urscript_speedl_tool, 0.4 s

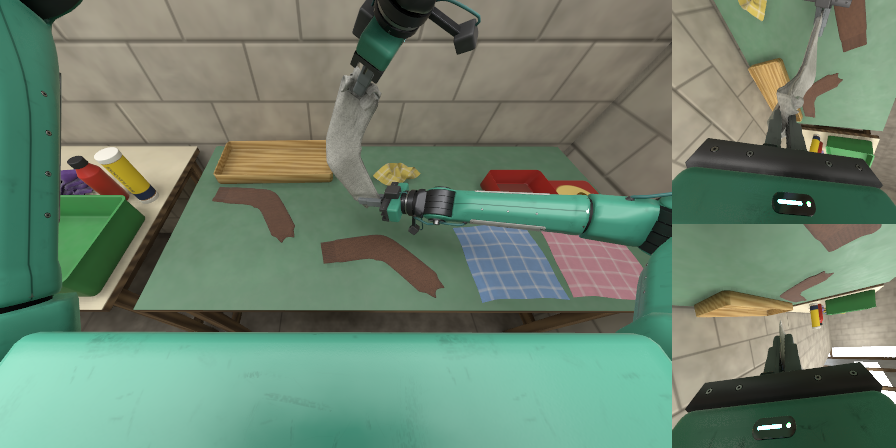R 82 500 446, -84 36 41, -43 2 -90, 4. L 48 183 439, -24 85 46, -49 30 -82, 8. Base. Head 0 54. Camera 662, 0 81 58, 100 0 0

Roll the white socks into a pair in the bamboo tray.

speedl(in_tool([0.000, 0.001, -0.001, -0.01, 0.00, 1.03]), a=5) # right
rq_move(254) # right
speedl(in_tool([0.013, 0.012, 0.011, 0.00, 0.00, 0.00]), a=5) # left
rq_move(244) # left
set_base([0.000, 0.000, 0.000])
set_head([0.00, 0.00])
